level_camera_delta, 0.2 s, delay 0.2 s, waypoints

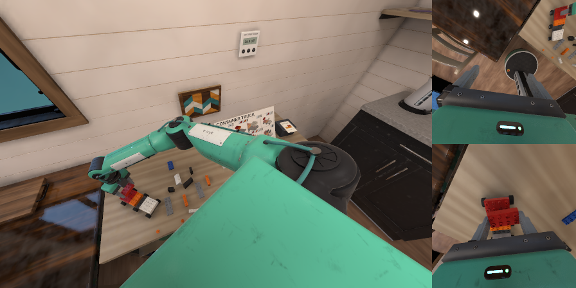R -450 703 311, 2 100 2, 29 -2 96, 63. L -500 299 -112, 0 100 0, 70 0 72, 110. Base. Head -46 49. Camera 798, 0 75 66, 100 0 0

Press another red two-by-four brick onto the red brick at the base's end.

R482512492501509501486 L501500500500500500500 B500500500
